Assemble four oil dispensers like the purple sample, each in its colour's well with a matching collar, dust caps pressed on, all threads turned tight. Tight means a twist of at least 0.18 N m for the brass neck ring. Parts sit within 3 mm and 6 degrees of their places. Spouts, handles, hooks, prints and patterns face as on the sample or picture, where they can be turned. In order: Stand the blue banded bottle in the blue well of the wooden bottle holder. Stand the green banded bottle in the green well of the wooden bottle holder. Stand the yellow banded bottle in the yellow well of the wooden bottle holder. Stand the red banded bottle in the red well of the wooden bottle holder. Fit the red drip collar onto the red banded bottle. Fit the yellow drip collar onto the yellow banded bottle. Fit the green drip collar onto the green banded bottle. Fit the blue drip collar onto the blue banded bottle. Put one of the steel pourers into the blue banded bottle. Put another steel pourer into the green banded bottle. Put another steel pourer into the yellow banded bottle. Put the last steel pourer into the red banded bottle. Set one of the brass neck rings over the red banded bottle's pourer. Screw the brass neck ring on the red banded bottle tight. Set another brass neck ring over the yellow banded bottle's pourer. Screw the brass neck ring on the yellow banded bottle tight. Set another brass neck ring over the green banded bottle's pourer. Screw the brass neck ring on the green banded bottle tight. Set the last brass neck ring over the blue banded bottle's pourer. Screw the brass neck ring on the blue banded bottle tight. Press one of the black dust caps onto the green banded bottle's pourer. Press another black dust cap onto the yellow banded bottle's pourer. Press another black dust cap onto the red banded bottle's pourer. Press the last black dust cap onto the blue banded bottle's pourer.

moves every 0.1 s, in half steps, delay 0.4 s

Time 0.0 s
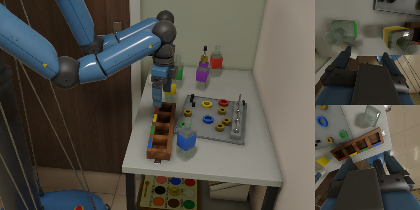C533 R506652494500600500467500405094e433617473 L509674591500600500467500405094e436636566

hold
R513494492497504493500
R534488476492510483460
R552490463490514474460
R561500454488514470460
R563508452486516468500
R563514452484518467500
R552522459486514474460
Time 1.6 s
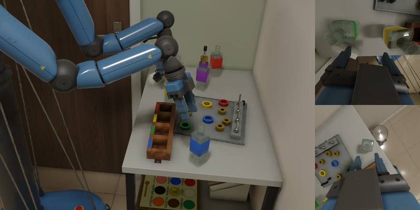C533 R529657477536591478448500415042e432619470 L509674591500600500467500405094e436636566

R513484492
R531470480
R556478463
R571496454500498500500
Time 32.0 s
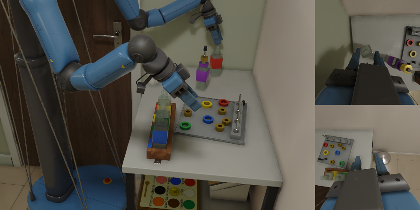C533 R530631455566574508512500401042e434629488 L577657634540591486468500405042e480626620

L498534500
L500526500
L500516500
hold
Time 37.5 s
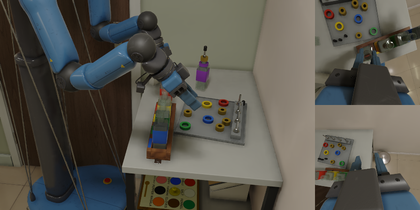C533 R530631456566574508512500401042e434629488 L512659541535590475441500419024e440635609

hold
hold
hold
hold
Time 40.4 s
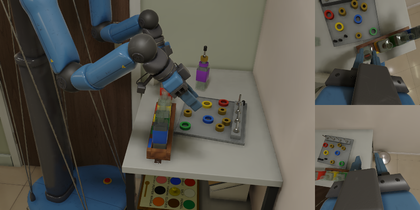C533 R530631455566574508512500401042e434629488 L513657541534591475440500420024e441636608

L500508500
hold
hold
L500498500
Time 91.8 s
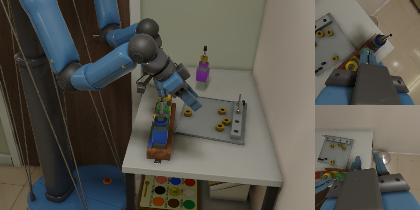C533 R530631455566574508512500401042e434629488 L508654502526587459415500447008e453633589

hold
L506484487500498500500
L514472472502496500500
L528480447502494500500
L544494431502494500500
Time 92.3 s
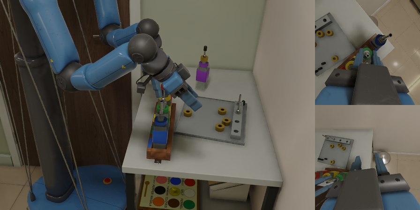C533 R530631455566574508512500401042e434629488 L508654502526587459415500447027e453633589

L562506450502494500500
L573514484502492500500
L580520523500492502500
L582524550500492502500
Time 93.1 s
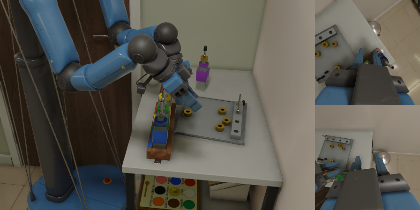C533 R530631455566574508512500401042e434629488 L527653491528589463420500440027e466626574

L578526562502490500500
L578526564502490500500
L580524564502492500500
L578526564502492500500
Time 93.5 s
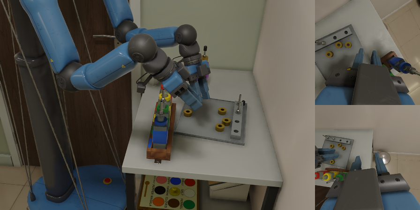C533 R530631456566574508512500401042e434629488 L545659505529589465424500435027e471625579

L578528562502492500500
L576528561502492500500
L572532559502492500500
L567536554502492502500
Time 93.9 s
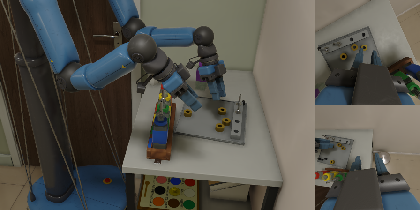C533 R530631455566574508512500401042e434629488 L563665519531590468429500430027e479623582

L549534539500494500500
L527528524500496500500
L510516512
hold
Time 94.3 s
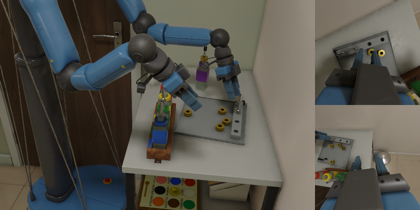C533 R530631455566574508512500401042e434629488 L580672532532590471433500426027e489618584

hold
hold
hold
hold
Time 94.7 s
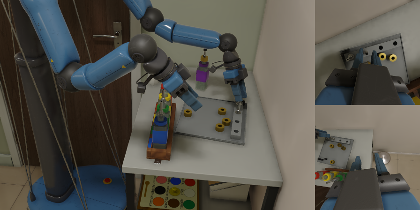C533 R530631455566574508512500401042e434629488 L588678538532591472435499424027e496614585

L500520500
L500538500
L498540500
L500534500
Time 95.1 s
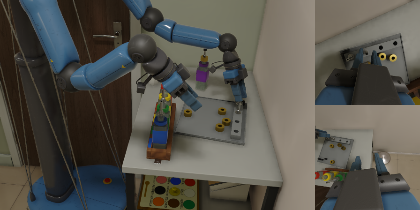C533 R530631455566574508512500401042e434629488 L587678538532591473435500424027e495614585

L500526500
L500516500
L500508500
hold
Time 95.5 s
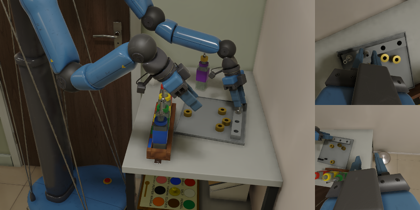C533 R530631455566574508512500401042e434629488 L587686538532591473435500424027e497613584

L498498500
L498498500500500500474
hold
hold
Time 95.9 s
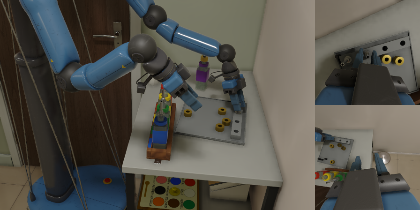C533 R530631455566574508512500401042e434629488 L587689538532591473435500424027e499611584

hold
hold
hold
hold
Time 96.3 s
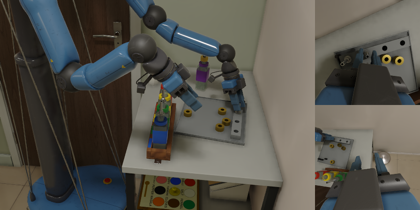C533 R530631455566574508512500401042e434629488 L587689538532591473435500424025e498611584

hold
L500470500
L496442499
L473434494500502500500
L447434488500506500500
L425438485500508500500
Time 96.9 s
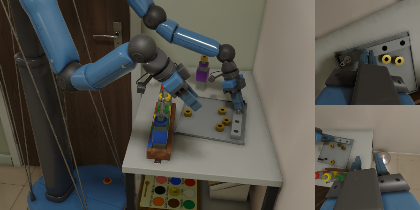C533 R530631455566574508512500401042e434629488 L587689538532591473435500424008e498611584

L412444481500506500500
L404452478500506500500
L402458476500508500500
L400462478500508502500
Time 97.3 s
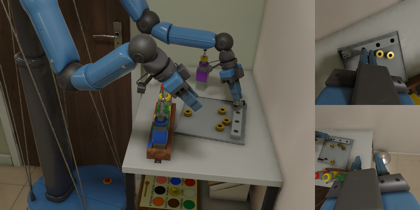C533 R530631455566575508512500401042e434629488 L582675537532591472434500425008e490618586

L400462478500508502500
L398464478500508502500
L398466478500506500500
L398468478500506500500
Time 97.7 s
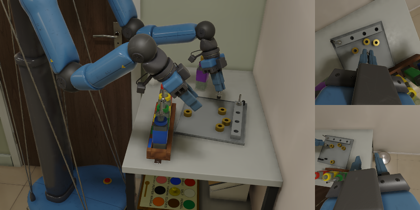C533 R530631455566574508512500401042e434629488 L561664532531590470430501429008e475627588

L398468476500508502500
L400470476502508502500
L404476478502506502500
L424488483500506502500
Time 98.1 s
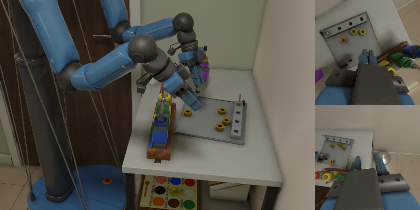C533 R530631455566574508512500401042e434629488 L539655528529590469426501432008e463631591

L447496488
L473500494
hold
hold
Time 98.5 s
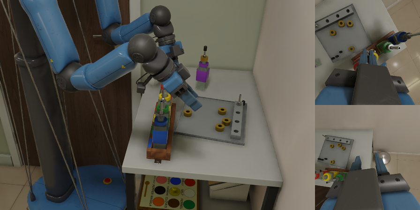C533 R530631455566574508512500401042e434629488 L517649523527591468423501436008e454634594

hold
L500506498
L498512498
L498518500
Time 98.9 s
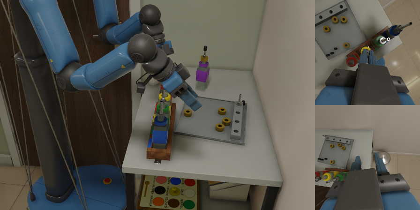C533 R530631455566574508512500401042e434629488 L510648521526591467422500437008e451634595

L500520502
L500516502
L500512500
L500508500
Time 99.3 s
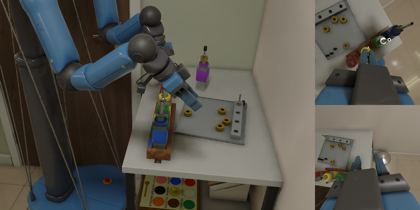C533 R530631455566574508512500401042e434629488 L510650521526591467422500437008e451634595

L500504500500500500518
hold
hold
hold
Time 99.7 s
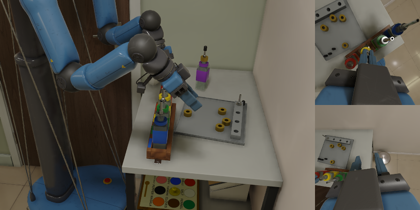C533 R530631455566574508512500401042e434629488 L510654521526591467422500437008e450634597

L500500500
hold
hold
hold
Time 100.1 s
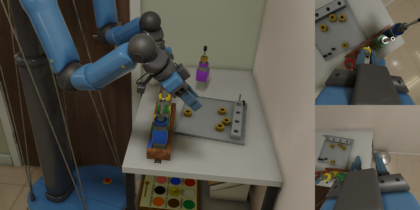C533 R530631455566574508512500401042e434629488 L510654521526591467422500437025e450635597

L510488489
L526478475
L547486454500498500500
L563498438
L570506445500496498500
L572512462
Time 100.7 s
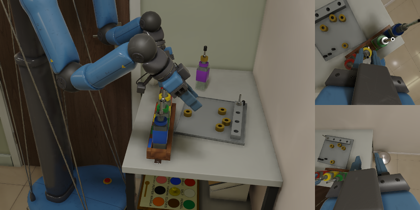C533 R530631455566574508512500401042e434629488 L511653520526591467422500437026e451634596

L578516489498498500500
L583520514498496500500
L586524534
L586524549500496500500
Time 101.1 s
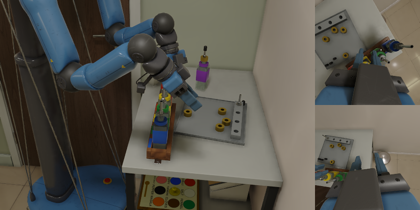C533 R530631455566574508512500401042e434629488 L524652509527591468423500436026e461630584

L583524558
L580526562500496498500
L576524565500496498500
L573524569500496500500
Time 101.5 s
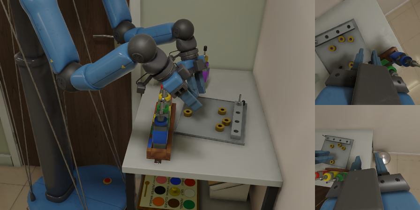C533 R530631455566574508512500401042e434629488 L542657510528591468425500434026e470627581

L571524571
L571526571500496498500
L573528571
L571528569500496500500
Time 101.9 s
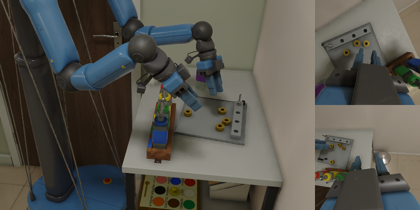C533 R530631455566574508512500401042e434629488 L560663524529591469426500432026e477625584

L567532566500496500500
L562534561
L546532545500498498500
L526526528
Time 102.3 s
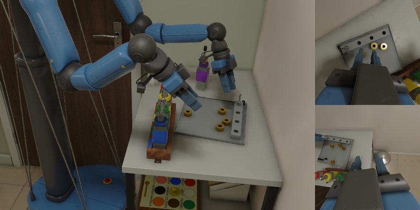C533 R530631455566574508512500401042e434629488 L576669540530591469428500431026e486621589

L510514514500498500500
hold
hold
L498500500
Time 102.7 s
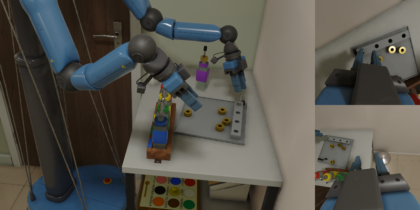C533 R530631455566574508512500401042e434629488 L590676552530590470429500429026e496616592

L500504500
L500520500
L500536498
L500540500
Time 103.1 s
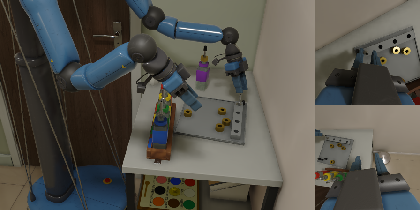C533 R530631455566574508512500401042e434629488 L591678554530590470430500429026e497615593

L498534500
L498526500
L500516500
hold
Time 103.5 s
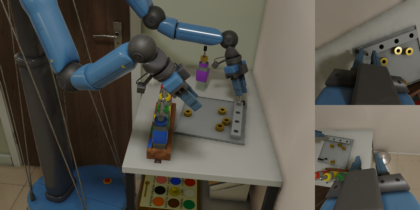C533 R530631455566574508512500401042e434629488 L591683554530590470430500429026e498614592

hold
L498500500502500500474
hold
L500500500500500500500
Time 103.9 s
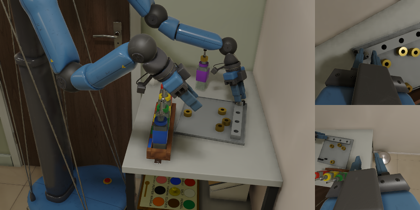C533 R530631455566574508512500401042e434629488 L591689554530590470430500429026e500612592

hold
hold
hold
hold
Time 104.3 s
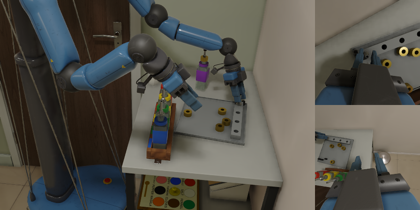C533 R530631455566574508512500401042e434629488 L591689554530591471430500429026e500612591

hold
hold
hold
L498474500
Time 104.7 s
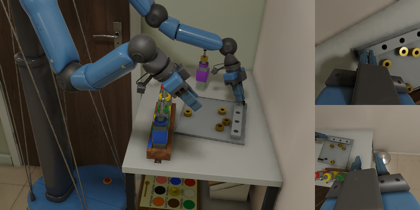C533 R530631455566574508512500401042e434629488 L591689554530591471430500429008e500612591

L492450499
L466444495
L439450489
L417452486
L405452485
L402454482500498500500
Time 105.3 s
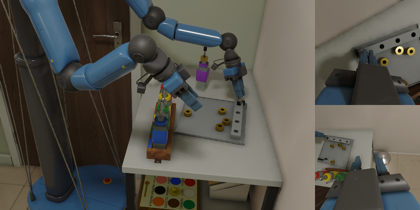C533 R530631455566575508512500401042e434629488 L590682554530591471430500428008e497614592

L402456482
L401458484
L401458484
L402458482
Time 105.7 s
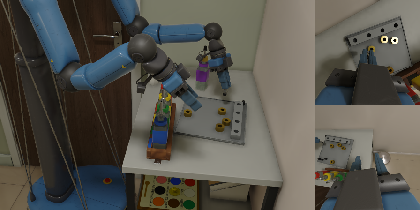C533 R530631455566574508512500401042e434629488 L571671551531591471430501428008e480625594

L400458482
L400460482500500502500
L400460482
L402462482
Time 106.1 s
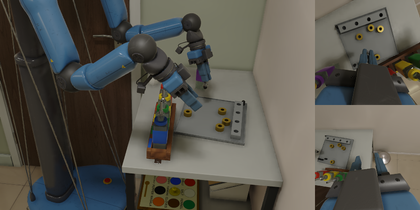C533 R530631455566574508512500401042e434629488 L549661547531590471431501428008e464632597

L406468483
L425480487500498500500
L449492491
L473498494
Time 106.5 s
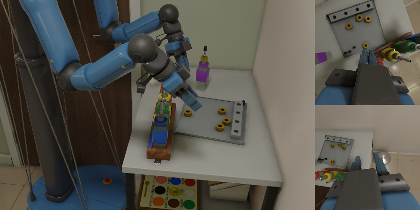C533 R530631455566574508512500401042e434629488 L527652543531591471431501427008e452635601

hold
hold
hold
L500506500
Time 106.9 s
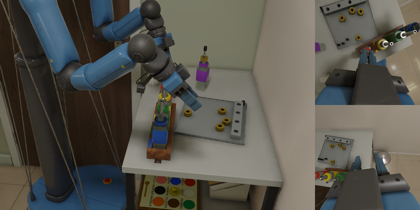C533 R530631455566574508512500401042e434629488 L513648541532591472432501427008e444635605

L498512500
L498516500
L500520500
L500518500
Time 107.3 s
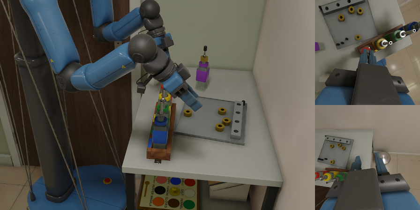C533 R530631455566574508512500401042e434629488 L512649541531591472432501427008e444635605

L500512500
L500506500
L500504500500500500518
hold
